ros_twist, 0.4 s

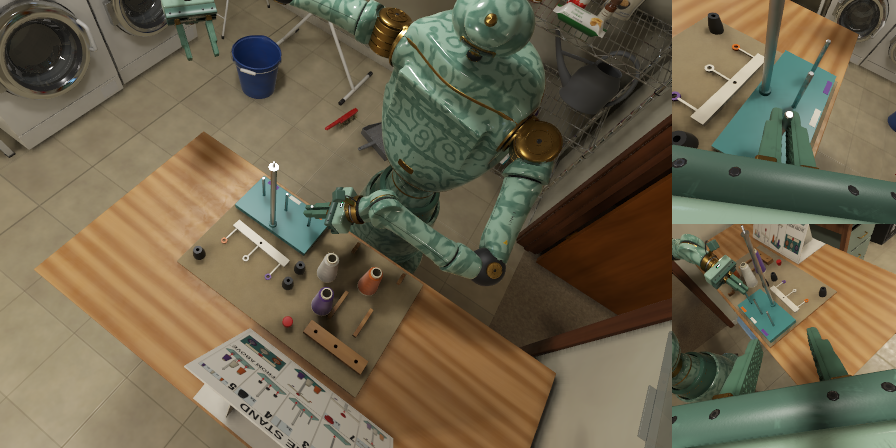R 536 -437 335, 29 77 -58, 94 -35 0, 50. L 525 -46 109, 40 -71 -58, -87 -50 1, 7. Base. Camera 919 269 994, -42 -24 -88, -71 69 15

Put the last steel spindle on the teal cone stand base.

right_twist: {linear: {x: 0.000, y: 0.000, z: 0.000}, angular: {x: 0.00, y: 0.00, z: 0.00}}
right_gripper: {position: 0.050}
left_twist: {linear: {x: 0.002, y: -0.001, z: -0.019}, angular: {x: 0.01, y: -0.03, z: 0.00}}
left_gripper: {position: 0.000}
cmd_vel: {linear: {x: 0.000, y: 0.000}, angular: {z: 0.000}}
